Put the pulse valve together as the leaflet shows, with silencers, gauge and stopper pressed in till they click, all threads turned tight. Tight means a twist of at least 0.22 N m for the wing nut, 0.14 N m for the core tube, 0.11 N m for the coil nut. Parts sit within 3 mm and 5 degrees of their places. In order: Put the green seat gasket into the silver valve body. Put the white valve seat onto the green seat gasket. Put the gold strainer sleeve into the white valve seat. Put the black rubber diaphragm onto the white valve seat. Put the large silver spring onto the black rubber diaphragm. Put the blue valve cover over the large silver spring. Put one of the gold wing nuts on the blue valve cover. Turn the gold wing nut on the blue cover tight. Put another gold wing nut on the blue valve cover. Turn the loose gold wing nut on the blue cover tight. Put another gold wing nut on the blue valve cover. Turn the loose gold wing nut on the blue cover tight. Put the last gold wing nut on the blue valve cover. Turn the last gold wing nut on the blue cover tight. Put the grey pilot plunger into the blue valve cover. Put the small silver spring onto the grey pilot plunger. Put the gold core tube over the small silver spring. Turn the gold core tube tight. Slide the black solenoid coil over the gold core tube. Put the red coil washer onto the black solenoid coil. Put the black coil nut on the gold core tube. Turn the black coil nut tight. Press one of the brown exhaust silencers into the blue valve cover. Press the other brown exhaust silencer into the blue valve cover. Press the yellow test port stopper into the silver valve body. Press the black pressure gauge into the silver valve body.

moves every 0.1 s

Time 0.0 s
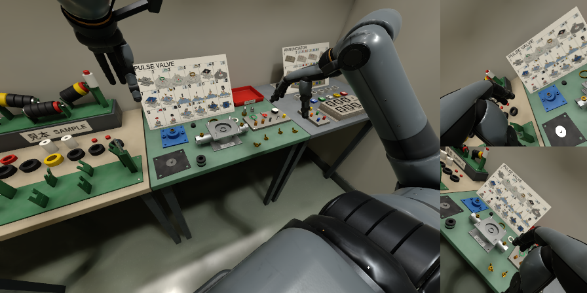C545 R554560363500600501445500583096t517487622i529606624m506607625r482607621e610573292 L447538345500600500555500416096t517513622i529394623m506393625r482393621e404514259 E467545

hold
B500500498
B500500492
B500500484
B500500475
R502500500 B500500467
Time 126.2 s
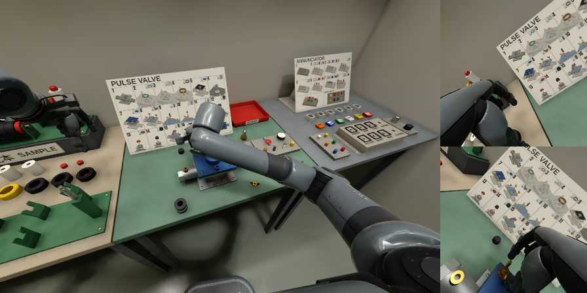C545 R476604359500600501451499587015t514526623i526571625m506544575r487540567e568589309 L403573338500600500540500408046t517496624i527411625m506456575r487460566e376525233 E492545

R476500501t501493501
R480500512t503496501
R490501519t504500501e490491508 L499500499
R501500522t504504500
R514500518t503507500
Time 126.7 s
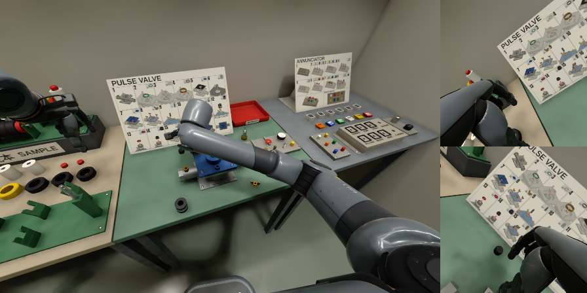C545 R469604365500600500451500587026t517514624i526571625m506544575r487540567e562586313 L403573337500600500540500408046t517496624i527411625m506456575r487460566e377525233 E492545

R524501511t500509499 L501500502
R526501499t498508499
R523501489t495504499
R514502481t494500500 L502499500
R503502477t494494501
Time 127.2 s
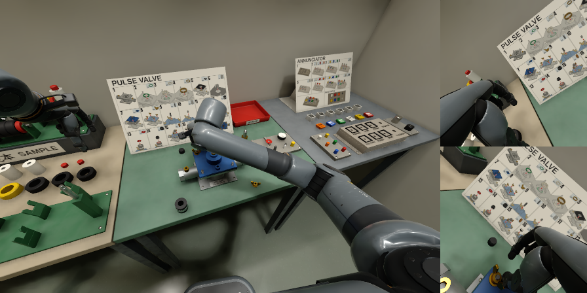C545 R478604363500600501452499588011t518530622i526571625m506544575r487540567e570588309 L403573338500600500540500408046t517496624i527411625m506456575r487460566e377525233 E492545

R490502480t496492501
R480501487t499492501 L499500499
R480500496t501493501
R484500503t503496501
R491500505t505499501 L499500499
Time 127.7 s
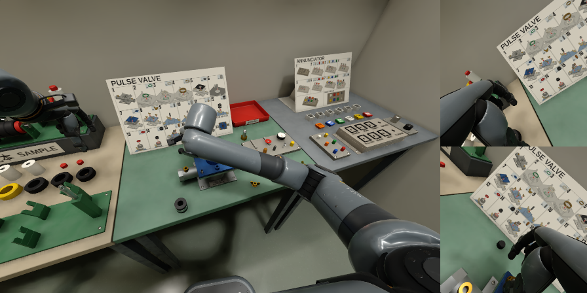C545 R472604359500600501451500587024t511517624i526571625m506544575r487540567e565588311 L403573338500600500540500408046t517496624i527411625m506456575r487460566e377525233 E492545

R496500503t506503500
Rt507506500
Rt507509500
Rt507510500
Rt507512499
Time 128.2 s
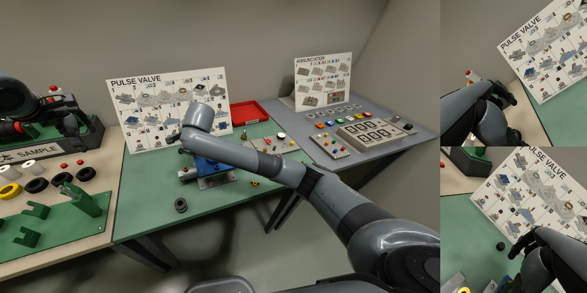C545 R471604360500600501451500587026t514515624i526571625m506544575r487540567e563588311 L403573337500600500540500408046t517496624i527411625m506456575r487460566e376525233 E492545

Rt507513499
Rt507514498
R498500500t507514498 L499501501
Rt507515498
R497500503t507515498
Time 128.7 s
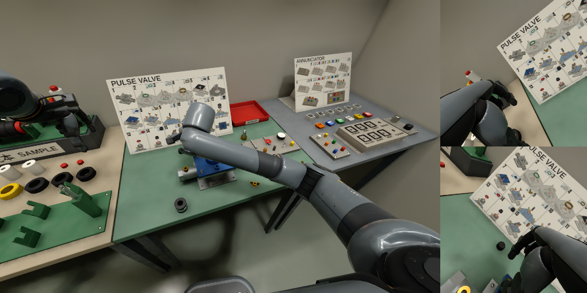C545 R471604360500600501451500587023t516518624i526571625m506544575r487540567e564588311 L403573337500600500540500408046t517496624i527411625m506456575r487460566e376525233 E492545

R497500506t506515498
R497500508t506516497
R496501510t505518497
R496501510t504520497
R497500510t503523496
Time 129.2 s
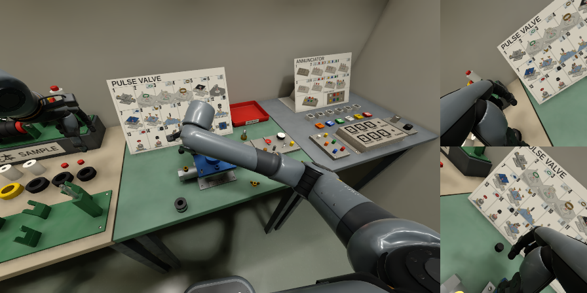C545 R470604363500600500451500587027t520513624i526571625m506544575r487540567e562588312 L403572338500600500540500408046t517496624i527411625m506456575r487460566e376525234 E492545

R497501511t502525496
R497501512t501528495
R498501511t501531494
Rt500534494
Rt500536493 L499502504
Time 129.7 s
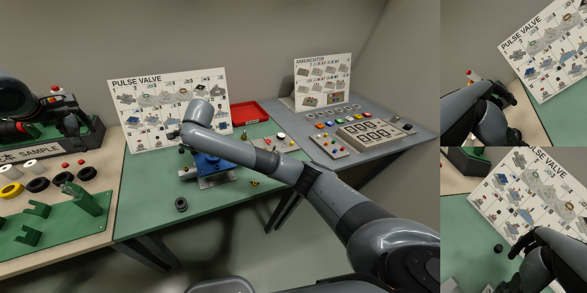C545 R470604364500600500451500587030t520510624i526571625m506544575r487540567e562587313 L403572338500600500540500408046t517496624i527411625m506456575r487460566e376525234 E492545

Rt500538492
Rt499540491
Rt499542490
Rt499542489
Rt500542488
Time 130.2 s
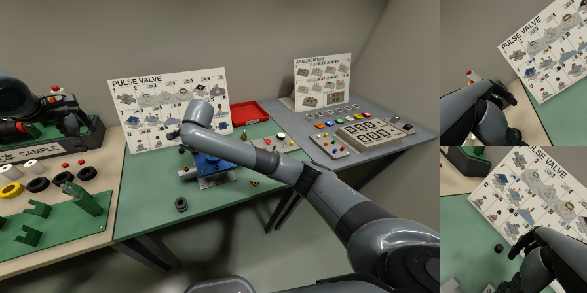C545 R470604364500600500451500587028t518512624i526571625m506544575r487540567e562587313 L403572338500600500540500408046t517496624i527411625m506456575r487460566e376525234 E492545

Rt500542488
hold
Rt500541488
Rt499541488
R499501515
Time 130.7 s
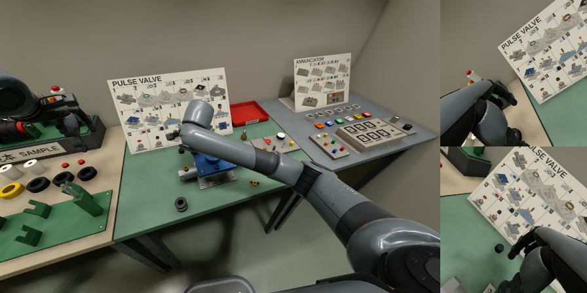C544 R470604364500600500451500587027t517514624i526571625m506544575r487540567e562587313 L403572338500600500540500408046t517496624i527411625m506456575r487460566e376525235 E492545

R499500518t499541487
hold
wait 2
Rt499544487
hold
hold
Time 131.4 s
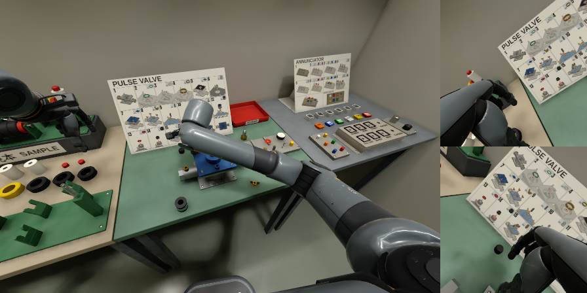C544 R469604365500600500452500587029t517511624i526571625m506544575r487540567e561587314 L403572338500600500540500408046t517496624i527411625m506456575r487460566e376525235 E492545

R502501505
R503501496t498544486
R503501495e507501498
R502499497t501534488e506499500
R501496500t502529490
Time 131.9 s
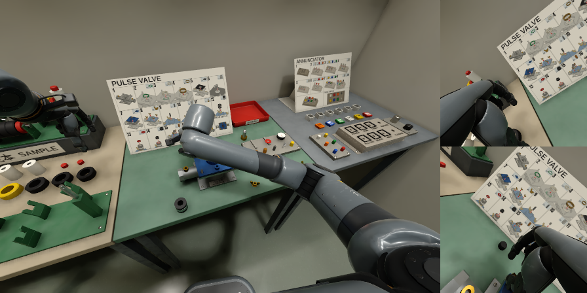C545 R471605359500600500451500587010t512530621i526571625m506544575r487540567e564588311 L403572338500600500540500408046t517496624i527411625m506456575r487460566e376525234 E492545

R500492502t503525491
R499487503t504521493
R499483503t504518494
R500483504t504516495
R501487503t502509497
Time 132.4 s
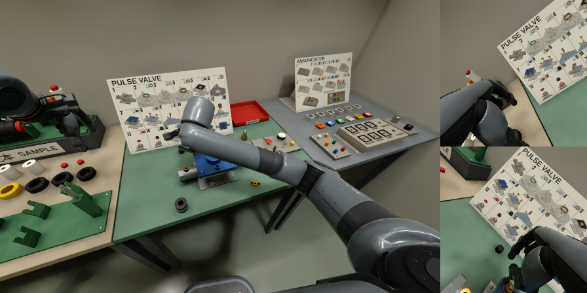C545 R471599358500600501451499587000t516547616i526571625m506544575r487540567e564586312 L403573338500600500540500408046t517496624i527411625m506456575r487460566e377525233 E492545

R501493501t501484505
Rt500477507
Rt500479505
R500500499t500488502
R501498500t500500501i500498500
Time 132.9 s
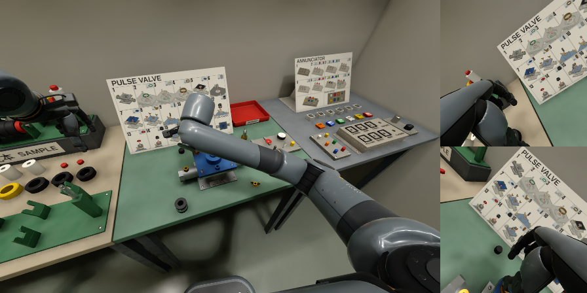C545 R471598358500600501451499587017t517524623i526571625m506544575r487540567e563586312 L403573337500600500540500408046t517496624i527411625m506456575r487460566e377525233 E492545

R506489500500497500500i500496500
R513479500500494500500
R527477500500491500500t500501500i500498500
R540482501500489500500t501507499i500495499m500500499r500500499
R548494501500488500500t500501500i500499500m500501500r500499500
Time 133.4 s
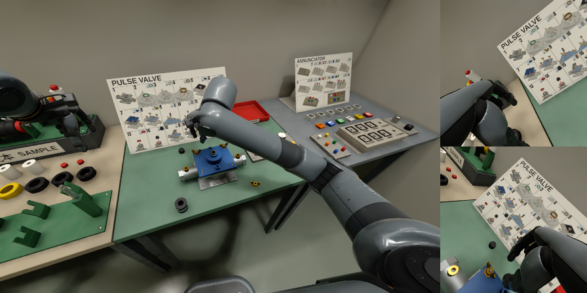C545 R484588359500600502439499579008t517530623i525565624m506544574r487540566e572584312 L403573337500600500540500408046t517496624i527411625m506456575r487460566e377525233 E492545

R552504501499487500500t500505499i500495499m500500499r500500499
R552511501499487500500t499497501i500501501m500500501r500500501
R552513501500488500500
R551514501500488500500
R551514501499487500500t500498500
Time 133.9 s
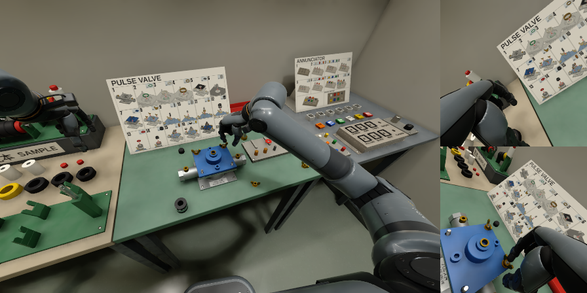C545 R512595359500600501422499562010t517528624i525565625m506544575r487540567e595586298 L403573337500600500540500408046t517496624i527411625m506456575r487460566e377525233 E492545

R551515501499488500500
R552515501500488500500
R551514501500488499500
R551514501500487499500
R551515501500487500500
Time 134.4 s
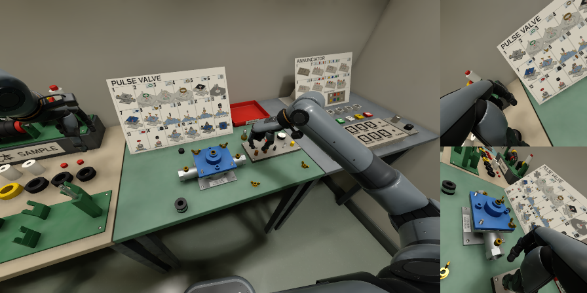C545 R540603360500600501409499542011t517527624i525565625m506544575r487540567e609584283 L403573337500600500540500408046t517496624i527411625m506456575r487460566e377525233 E492545

R551515501499487500500
R551514501499488499500
R551514501500488499500
R551515501500487499500
R551515501500487500500
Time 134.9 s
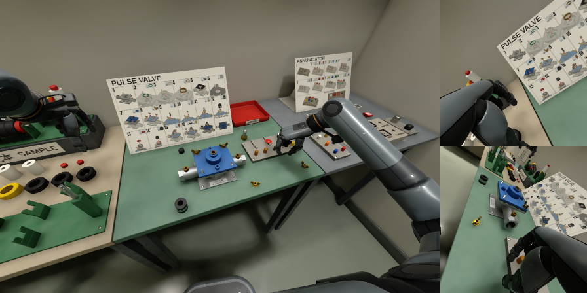C545 R567611361499600501402499520011t517527624i525565625m506544575r487540567e615582276 L403573337500600500540500408046t517496624i527411625m506456575r487460566e377525233 E492545

R550514501500488500500
R547513500500488499500
R539511500500490499500
R530508501500492499500
R517505500
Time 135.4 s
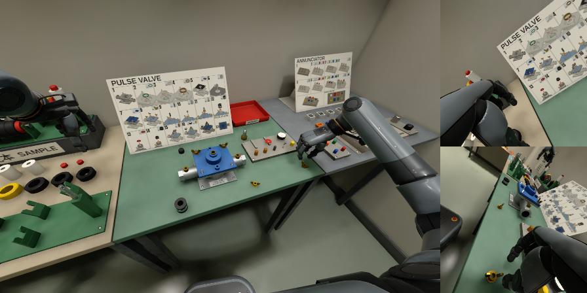C545 R588616362499600501400499502011t517527624i525565625m506544575r487540567e615580277 L403573337500600500540500408046t517496624i527411625m506456575r487460566e377525233 E492545

hold
hold
hold
hold
R500505500
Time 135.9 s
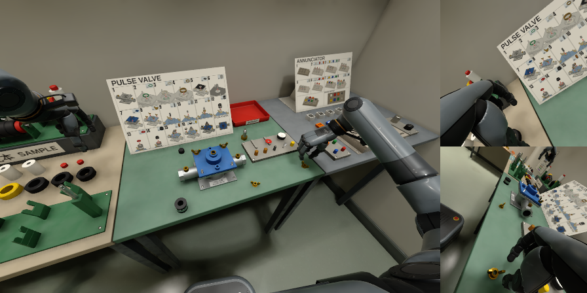C545 R588617362500600501400500502011t517527624i525565625m506544575r487540567e615580277 L403573337500600500540500408046t517496624i527411625m506456575r487460566e377525233 E492545

R499510500500499500500
R499514499
R500514500
R500512500
R500508500
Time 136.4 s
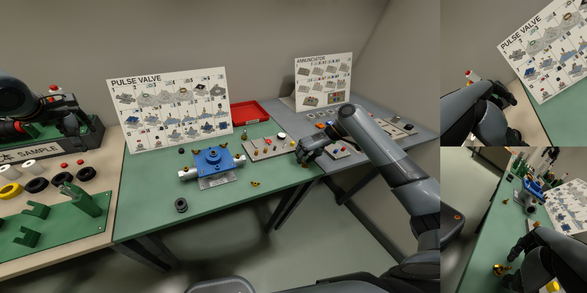C545 R588623362500600501400500501011t517527624i525565625m506544575r487540567e614582277 L403573337500600500540500408046t517496624i527411625m506456575r487460566e377525233 E492545

R500505499
hold
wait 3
Rt500504500i500496500
Rt500506500i499494500
Rt500506500
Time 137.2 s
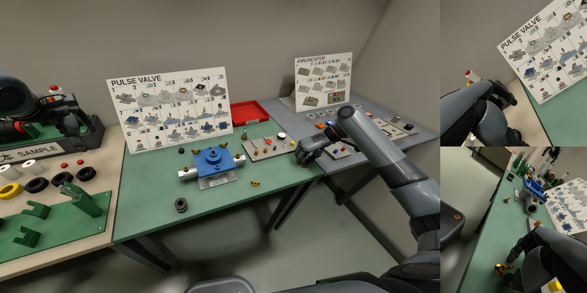C545 R588624362500600501400500501007t517530624i525562625m506544575r487540567e614582277 L403573337500600500540500408046t517496624i527411625m506456575r487460566e377525233 E492545

Rt500505500i499494500
Rt500505500i499494500
Rt500505500i499494500
Rt500505500i499493500
Rt500505500
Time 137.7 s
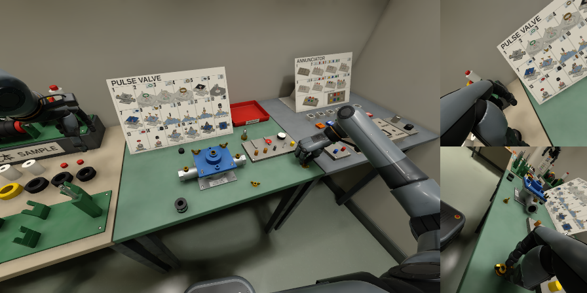C545 R588624362500600501400500501000t517537624i524554626m506544575r487540567e614582277 L403573337500600500540500408046t517496624i527411625m506456575r487460566e377525233 E492545

Rt501502499i500497499r500500499
Rt501507497i499492497m500500498r500500498
Rt502512495i499487494m500500497r500500497
Rt502515494i499485493r500500497
Rm500500497r500500497
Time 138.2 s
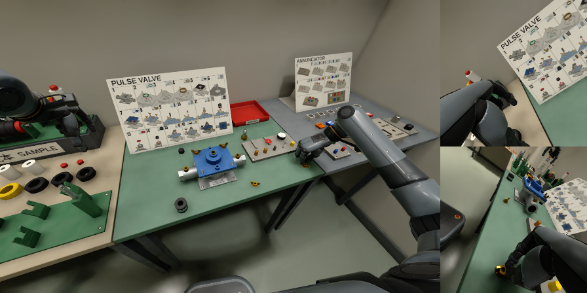C545 R588624362500600501400500501000t516539623i524552625m506544573r487540564e614582277 L403573337500600500540500408046t517496624i527411625m506456575r487460566e377525233 E492545

Rt503514495m500500497r500500497
Rm500500497r500500497
Rt504513496m500500497r500500497
hold
R500499500t505513496m500500497r500501497
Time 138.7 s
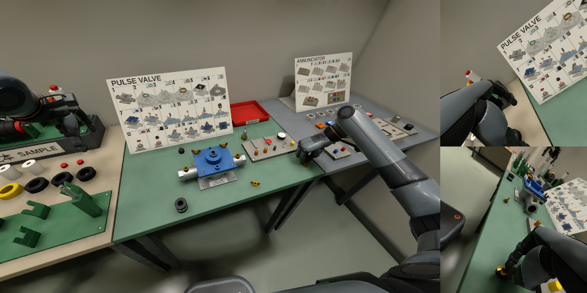C545 R588624362500600501400500501000t515539623i524551625m506544568r487540560e614582277 L403573337500600500540500408046t517496624i527411625m506456575r487460566e377525233 E492545

R500497500
R499493500m500500497r500501498
R493485499500499500500
R484478497499498500500m500501498r500501499
R470477493499497500500
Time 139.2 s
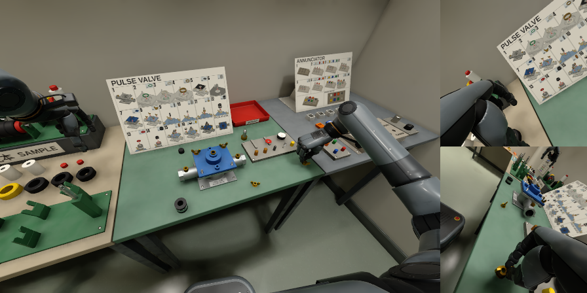C545 R585618361500600501400500500000t515539623i524551625m506544565r487542557e615581277 L403573337500600500540500408046t517496624i527411625m506456575r487460566e377525233 E492545

R457479490499496501500
R450482489499495501500
R448484489499495501500
R449485488499495502500
R448486488499495502500
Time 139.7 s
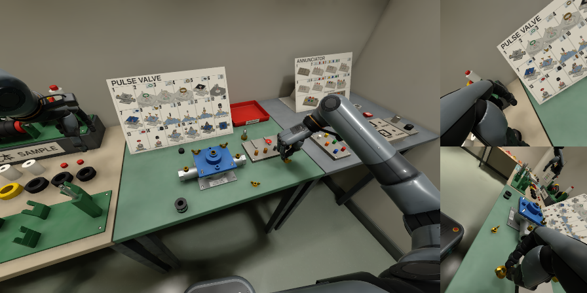C545 R559609355499600499400499491000t515539623i524551625m506545564r486542557e612583280 L403573337500600500540500408046t517496624i527411625m506456575r487460566e377525233 E492545

R448486488499496501500
R448487488498496501500
R447486488498495502500
R447486488499495502500
R448487488499495501500
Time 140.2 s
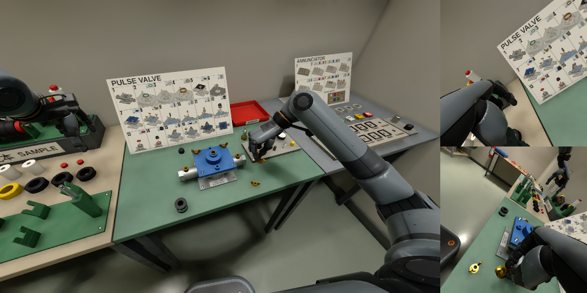C545 R531602348497600496402497483000t515539623i524551625m506545564r486542557e605585290 L403573337500600500540500408046t517496624i527411625m506456575r487460566e377525233 E492545

R449487489499496501500t506514495m500500499r500501499
R448486488499496502500
R448486488499495502500
R448487488499495501500
R447489488499496501500
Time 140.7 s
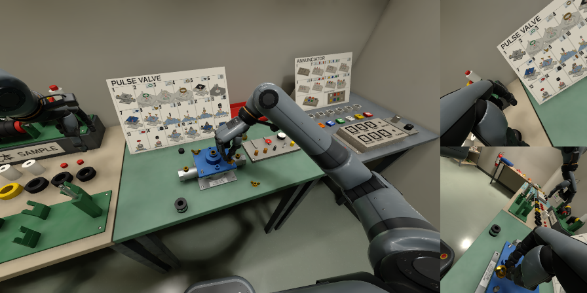C545 R503595341497600494404495474000t516539623i524552625m506545563r486543556e590585303 L403573337500600500540500408046t517496624i527411625m506456575r487460566e377525233 E492545

R448494488499496502500
R452501489500495502500
R466512492500496501500
R480519495500498501500
R493514498500499501500
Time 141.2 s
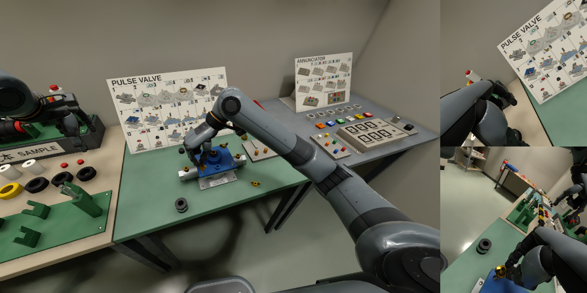C545 R482597336496600492406494468000t516539623i524552625m506545563r486543556e577586309 L403573337500600500540500408046t517496624i527411625m506456575r487460566e377525233 E492545

R499505499
hold
hold
hold
R501501502498500499500
